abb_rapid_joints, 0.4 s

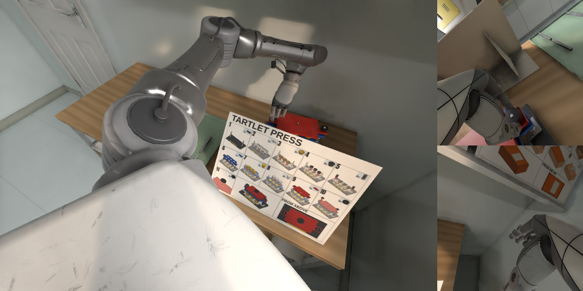R joints 107 49 -56 93 -100 101 -115, 573 -41 542, 0 0 -100, 100 0 0, 104, tips 9 -10 133, 25 112 135, 7 113 135, -11 113 131. L joints 67 62 -74 72 121 -98 -126, 593 412 117, 1 -1 -100, 85 52 0, 11, tips 15 -31 134, 16 -69 135, 7 -47 72, -11 -44 64. Torso joints 761. Base. Head 58 53. Camera 97 65 652, 32 51 -80, 84 -54 0
T_ROB_R: MoveAbsJ [107.0,49.2,-56.3,93.4,-99.7,100.9,-114.6], vmax, fine, tool0;
T_ROB_R: g_MoveTo 103.7;
T_ROB_R: Set_thumb [8.8,-9.9,133.1];
T_ROB_R: Set_index [24.9,112.3,134.9];
T_ROB_R: Set_middle [6.5,112.7,135.3];
T_ROB_R: Set_ring [-11.4,113.1,131.3];
T_ROB_L: MoveAbsJ [67.0,61.6,-74.4,72.3,120.8,-98.1,-126.3], vmax, fine, tool0;
T_ROB_L: g_MoveTo 10.8;
T_ROB_L: Set_thumb [15.4,-31.0,133.6];
T_ROB_L: Set_index [16.5,-69.1,134.8];
T_ROB_L: Set_middle [7.2,-46.9,72.2];
T_ROB_L: Set_ring [-10.7,-44.3,63.6];
Set_torso [761.2];
Set_base [0.0,0.0,0.0];
Set_head [57.6,52.8];

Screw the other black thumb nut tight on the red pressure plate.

T_ROB_R: Set_ring [-11.4,113.0,131.4];
T_ROB_L: MoveAbsJ [67.8,59.7,-75.2,72.5,117.0,-102.0,-132.9], vmax, fine, tool0;
T_ROB_L: g_MoveTo 12.3;
T_ROB_L: Set_thumb [15.4,-29.9,133.6];
T_ROB_L: Set_index [17.4,-69.3,135.0];
T_ROB_L: Set_middle [7.2,-46.9,73.8];
T_ROB_L: Set_ring [-10.7,-44.0,65.1];
